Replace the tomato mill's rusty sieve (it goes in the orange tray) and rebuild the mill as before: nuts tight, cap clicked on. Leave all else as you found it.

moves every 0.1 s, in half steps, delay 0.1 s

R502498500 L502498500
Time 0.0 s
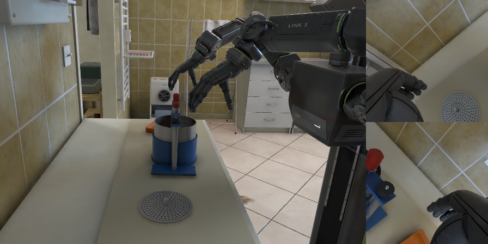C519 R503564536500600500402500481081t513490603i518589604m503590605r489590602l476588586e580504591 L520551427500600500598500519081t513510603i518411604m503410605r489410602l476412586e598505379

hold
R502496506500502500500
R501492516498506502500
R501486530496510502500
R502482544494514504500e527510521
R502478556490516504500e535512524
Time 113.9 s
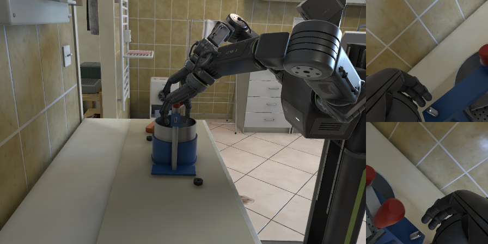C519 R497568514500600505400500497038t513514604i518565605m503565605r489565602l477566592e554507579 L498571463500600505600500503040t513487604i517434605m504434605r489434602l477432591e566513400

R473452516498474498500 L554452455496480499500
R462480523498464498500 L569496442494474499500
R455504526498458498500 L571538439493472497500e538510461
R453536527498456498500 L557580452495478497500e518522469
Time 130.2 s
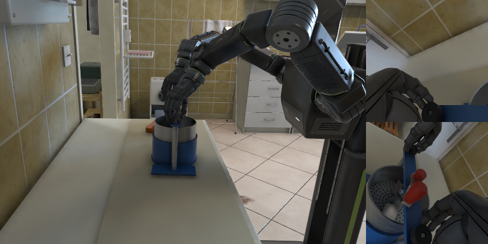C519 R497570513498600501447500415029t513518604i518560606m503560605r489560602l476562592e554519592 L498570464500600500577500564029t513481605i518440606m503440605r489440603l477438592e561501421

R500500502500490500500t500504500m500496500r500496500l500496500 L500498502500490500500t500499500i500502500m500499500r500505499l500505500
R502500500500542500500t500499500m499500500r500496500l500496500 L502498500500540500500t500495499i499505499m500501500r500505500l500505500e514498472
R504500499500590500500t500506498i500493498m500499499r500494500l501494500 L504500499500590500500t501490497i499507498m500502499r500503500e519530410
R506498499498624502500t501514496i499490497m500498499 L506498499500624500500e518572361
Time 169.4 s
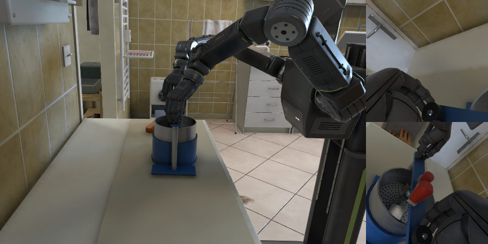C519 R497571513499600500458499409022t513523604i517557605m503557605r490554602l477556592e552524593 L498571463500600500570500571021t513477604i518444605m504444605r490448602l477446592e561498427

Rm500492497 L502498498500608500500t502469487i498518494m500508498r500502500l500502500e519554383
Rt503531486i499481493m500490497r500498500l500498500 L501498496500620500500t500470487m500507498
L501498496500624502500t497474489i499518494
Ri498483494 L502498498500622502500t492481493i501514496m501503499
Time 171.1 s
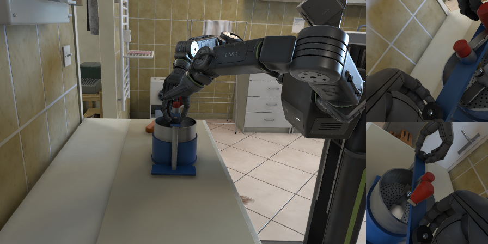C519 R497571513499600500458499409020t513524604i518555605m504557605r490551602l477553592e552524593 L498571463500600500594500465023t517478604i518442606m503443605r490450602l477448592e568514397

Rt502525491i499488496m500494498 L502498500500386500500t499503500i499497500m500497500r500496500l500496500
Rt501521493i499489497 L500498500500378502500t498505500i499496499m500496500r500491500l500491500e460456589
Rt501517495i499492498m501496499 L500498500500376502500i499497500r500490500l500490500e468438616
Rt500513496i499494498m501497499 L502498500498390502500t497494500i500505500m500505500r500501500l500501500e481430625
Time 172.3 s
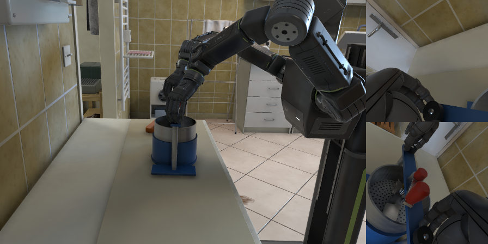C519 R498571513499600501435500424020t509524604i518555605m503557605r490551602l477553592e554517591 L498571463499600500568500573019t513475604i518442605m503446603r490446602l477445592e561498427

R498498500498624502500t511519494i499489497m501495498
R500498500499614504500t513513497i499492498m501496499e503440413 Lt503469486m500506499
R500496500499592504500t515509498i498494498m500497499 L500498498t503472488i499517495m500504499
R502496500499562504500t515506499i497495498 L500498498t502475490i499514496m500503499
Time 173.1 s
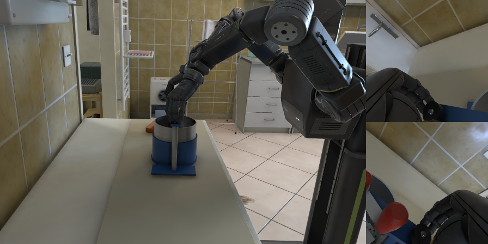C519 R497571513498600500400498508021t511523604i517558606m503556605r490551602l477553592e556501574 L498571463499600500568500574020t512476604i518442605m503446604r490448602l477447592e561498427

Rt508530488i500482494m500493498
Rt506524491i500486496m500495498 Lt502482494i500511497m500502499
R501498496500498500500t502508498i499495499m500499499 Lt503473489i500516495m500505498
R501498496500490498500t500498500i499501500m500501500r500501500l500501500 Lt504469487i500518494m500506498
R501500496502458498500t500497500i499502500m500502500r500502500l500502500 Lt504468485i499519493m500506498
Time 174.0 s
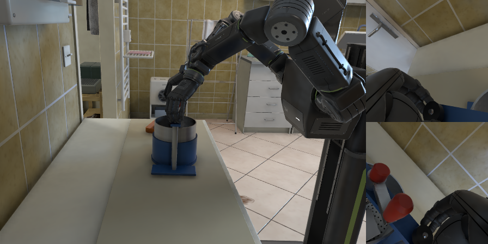C519 R497571513499600501404500473026t511520604i517560606m503559605r490554602l476556592e556505581 L498571463499600500568500573019t513476604i517443605m503446604r490448602l477447592e561498427

R500498500500380500500t501504501i500495500m500498501r500499500l501500500 Lt501486496i499509498m500501500
R498498500498400500500 Lt501489497i499507498m501500500
R500498500498424500500t501506500i501493499r500495500e479562517 Lt501491498i499506499m500499500
R502498500496454501500t501502499i500498499m500499499r500497500l500497500 L500500498500502500500t501491498
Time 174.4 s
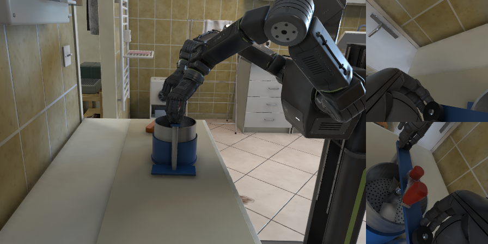C519 R497571513499600502441501419026t512520605i517558606m503560606r490557602l477559592e553519592 L498571463499600500568500573020t513477604i517443605m503446605r490448602l477447592e561498427

Rt501515496i500492498m501497499r500497500l500496500 L502500498500510500500t501486496i500508498m500501499
Rt502527490i499486496m501494498 L502500498500544500500t502480494i500511497m500503499
R502498500500498500500t501522493i500488497m500495499 L502500498500580500500t502479493e519524420
Rt500522492i499487496m500495498 L502500498500608500500t502475491i500514496m500504499e519556383
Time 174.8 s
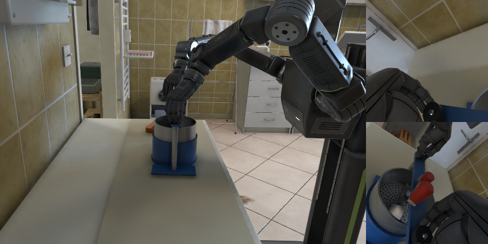C519 R497571513498600500458499409020t514523604i518556605m504557605r490553602l477554592e552523593 L498571463499600500573500568021t513477604i517443606m503445604r490448602l477447592e561498425

R499498496t501524490i499485495m500494497 L500500498500620500500t500476491i500515495
Rt502526489i499485495m500493497 L500500498500624500500t496478492
Rt502528489i500484495 L500498498500622502500t494481493i499514496
Rt502528488 L502498498501602504500t491483494i500513496
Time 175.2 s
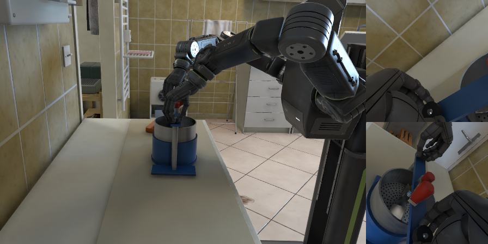C519 R497571513498600500458500409019t513524604i518556605m503557604r490552602l477554592e552524593 L498571463501600500599499513018t520475604i517442605m503445605r490448602l477447592e565506407

Rt501526489i499486495m501494498 L502498498503578503500t488484494i501512497
Rt500523492i498490497m501496499 L500498502503548503500t488486495i501512497m501503499
Rt500518494i499492498m501497500 Lt487487495i501514497m501502499
Rt499516495i499493498m500498499 Li500514496m502502499
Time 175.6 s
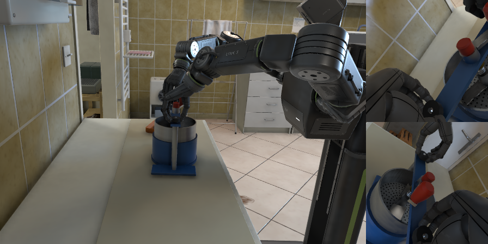C519 R497571513499600500458500409019t513523604i518555605m503556604r490552602l477554592e552524593 L498571463500600500594500465018t520474604i518441606m502447604r490448602l477447592e568514397

Rt499513496i499494498m500498499 L500498502500504500500t488488496i500512497
Rt499509497i499495498m500499499 Li500509497
Rt499510497i499493498m500498499 Lt490484494i499509497m501506497
Rt500519494i499490497m500496499 Lm501506498
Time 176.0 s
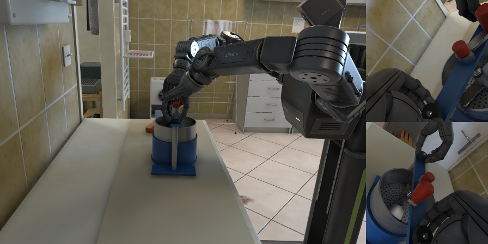C519 R497571513498600500458500409021t513523604i518556605m503557605r490552602l477554592e552524593 L498571464499600501592501461019t516476604i518444605m503444605r490448602l477447592e568515397

R500498498500504500500t502530487i499484494m500493497 Lt490482493i499510497
R500498498500510500500t503537481i499479492m500490497 Lt490478491i500513496m501507497
R500498498500522500500m501490496 Lt490477490i500514496m501508497
R498498498500540502500r500499500
R498498498500564502500t504533484i499481493e519438484 Li499513496
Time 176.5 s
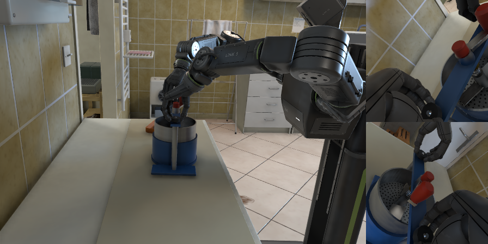C519 R498571513499600500454500411019t512525604i517555605m503557605r490552602l477554592e552523593 L498571464499600500592501462019t516475604i519444605m504444605r490448602l477447592e568515397

R498498498500584502500t504528488i500484495m500491497 Lt489478491
R496498499498594500500t505523492i500488496m500493498 Lt489481492i499512496
R496498501498590502500t508517495i499492498m499494499e519426447 Lt490483493i499511497m500508497
R496496501498576502500t510512497i497495499m500496499 Lt490485494i499510497m500507497
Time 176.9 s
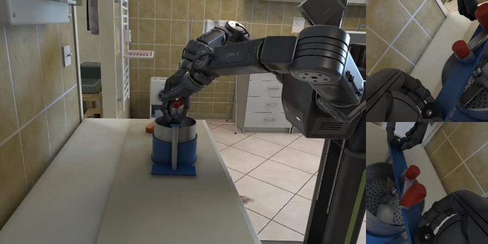C519 R498571513499600501423500436018t506525603i520553605m504558605r490551602l477554592e556512589 L498571463499600501592501462019t516475604i519444605m504444605r490448602l477447592e568515397

R497496503498556502500t513509498i497496499m500497499 Lt490486495i499509498
Rt512507499i498496499 Li499508498m501506498
Rt511506500i498496499 Lt490481493i499510497m501507497
Rt512510498i498493498
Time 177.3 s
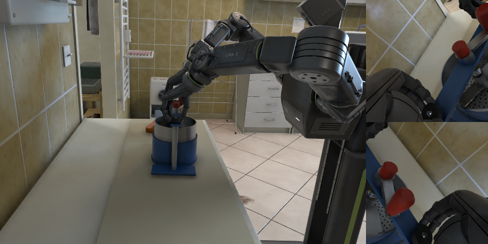C519 R497571513498600500406499467020t506524604i519556606m504557605r490551602l477554592e557505583 L498571464499600501592501462019t516476604i518444605m504444604r490448602l477447592e568515397

Rt514516496i498490497m500496499
Ri499490497m500497499 Lt490480492
R503498497
Rt513515496 L501498494500502500500t490479492i500510497
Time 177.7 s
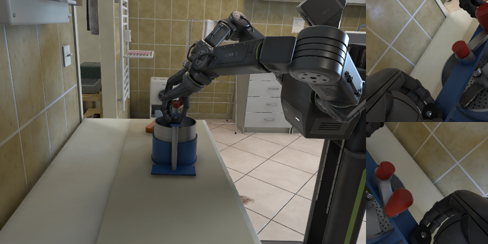C519 R497571513498600500405498468020t507523604i518557606m504556604r490551602l477554592e557505583 L498571464500600500592501462019t516476604i518444605m504445604r490448602l477447592e568515397

L501498494500506500500t490479491i500511497
Rt512514496 L501498494500516500500
Rt511513496 L501498494500528500500i499510497
Rt512514496 L501498496500544500500
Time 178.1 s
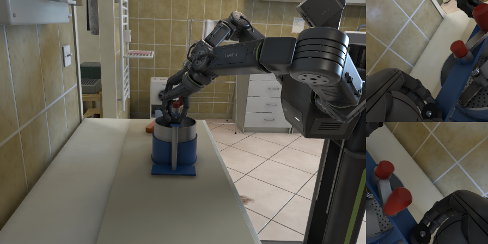C519 R497571514498600500405498468020t508524604i518557606m504555604r490551602l477554592e557505583 L498571464500600500590500457019t516475604i519444605m504444604r490448602l477447592e568516396

Rt512515496i499488497 L501498494500554502500
Rt513517494i499487496 L501498494500554502500t488479491i499512496m501508497
Rt513518494 L501498494500546502500t488478491i499513496e490526494
Rm499498499 L501498496500532500500t487477491m501509497
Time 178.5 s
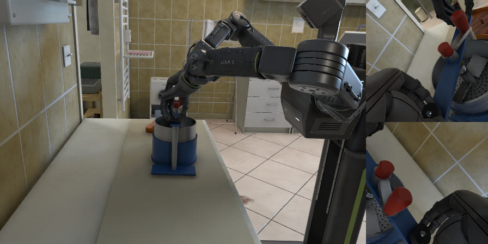C519 R497571514498600500405498468020t508524604i518557606m504555604r490551602l477554592e557505583 L498571464500600500576500435018t518475604i518444605m504444604r490448602l477447592e568521394

Rt514519494i499486496 Lt487477490i500514496
Lt486478491
Rm500499500 Lt487482492i500511496m501506497
Rt513517494i499488496 Lt487485494i500509497m501505498
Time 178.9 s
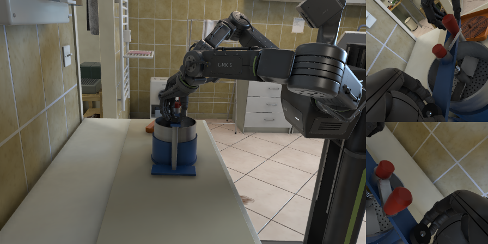C519 R497571514498600500405498468019t509524604i517557606m503555604r490551602l477554592e557505583 L498571464500600500569500428018t519474604i519444605m503445605r490448602l477447592e567522394

Rt512516495i499489497 Lt488488495i500507498m501504498
Rt506508498i500494499m501500500 Lt494494498i500504499m501502499
Rt501500500i501500500m500500499 Lt500499500i499500500m500501500
R505496493t500499500i500501500m500501500r500501500l500501500 L501496496t500501500i499499500m500499500r500499500l500499500
R505494493t501499500i500501500m499502500r500502500l500502500 L501494496t499502500i500499500r500498500l500498500
Rt502498500i500502500m500503500r500503500l500503500 Lt498502500i500498500m500498500r500497500l500497500
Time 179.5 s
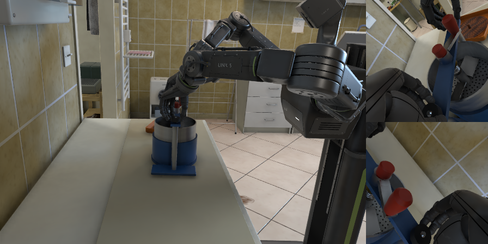C519 R497571513498600500405498469022t507522604i518559606m503555604r490551602l477554592e557504583 L498571463500600500569500427020t522475604i519442605m503443605r490448602l477447592e567522394

R503494497t502498500i500503500m500503500r500504500l500504500 L502494498t498503500i500498500m500498500r500496500l500496500
R502486500t503491500i500507500m500509501r500512500l500512500 L502484500t495510500i499492500m500492500r500488500l500489500
R502472502t504492500m500509501r500512500l500511500 L502470502t494510500i499491499r500489500l500488500
R503452503500502500500i500503499m501506501 L506446501500498500500t495506501i499496500m500495501r500493500l500492499
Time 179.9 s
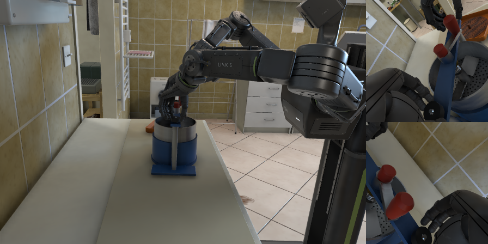C519 R497570512498600500405498468031t509518604i517563606m502561604r490558602l477560592e558504582 L498570463500600500568500427029t519480604i519438605m503440605r490442602l477441592e567522393

R507428505500506500500t502498500m501501500e520476498 L512422497500494500500t497507500i499495500m500493500r500493500l500493499
R514418509500514500500t501496500i500503499m501503500r500504500l500504500e528466498 L521412491500484500500t498508500i500494500m500492500r500491500l500491499
R528418514500524500500t501493500i500508500m500507500r500508500l500506500e536460496 L535414484500472500500i500495500l500493500
R537430518500534500500r500507500e538460496 L547428479500462500500r500496500
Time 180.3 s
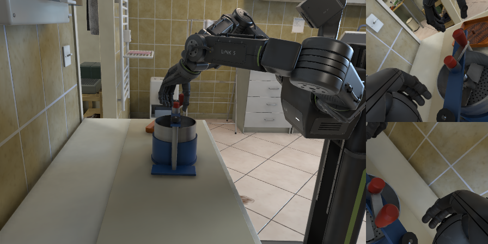C519 R498560513498600500404499472042t512512604i518566605m503567605r490567602l477569592e561501583 L499559462500600500571500429048t514490604i518430605m503430605r490430602l477428592e569519394

R542444523500540498500e539462493 L554440476500456500500
R543454525500542498500i500501500l500502500 L554446476500454500500
R543460527500544498500 L556450475500454500500e551466491
R543462527500544500500 L552454476500456500500
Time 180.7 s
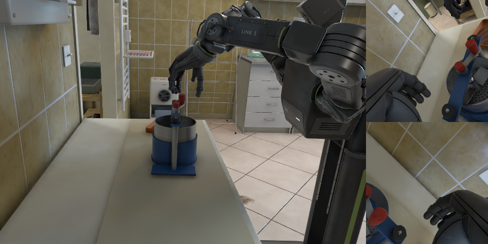C519 R504550517499600500400499492054t513506604i518573605m503573605r490574602l477574592e568494582 L507548458500600501585501448055t513494604i518427605m503427605r490426602l477425592e577513391

R543462527500544500500 L547460479498462500500
R541464526500540500500 L534470486500472498500
R536468523500536498500
R526474517500526498500 L508492498
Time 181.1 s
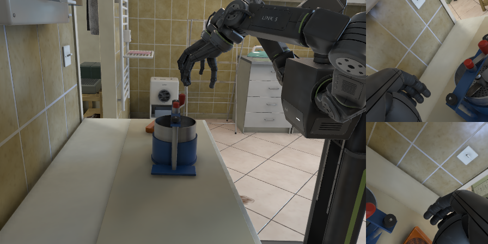C519 R511544521499600500401499517055t513506604i518573605m503573605r490574602l477575592e574489582 L514542455499600500595501468055t513494604i518427605m503427605r490426602l477425592e585509389

R516486509500516498500 L504498499
hold
hold
R502498502
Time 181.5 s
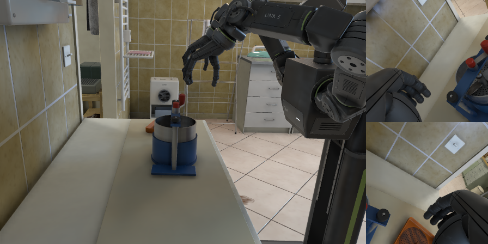C519 R514541523500600500404500529055t513506604i518573605m503573605r490574602l477575592e577487581 L515541454500600500596500471055t513494604i518427605m503427605r490426602l477425592e585508389

hold
hold
hold
R503500503 L503498503
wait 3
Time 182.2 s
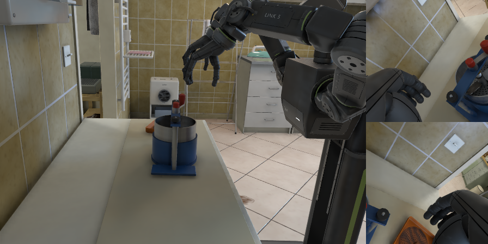C519 R514541523500600500404500529055t513506604i518573605m503573605r490574602l477575592e577487581 L515541454500600500596500471055t513494604i518427605m503427605r490426602l477425592e585508389

hold
hold
hold
hold
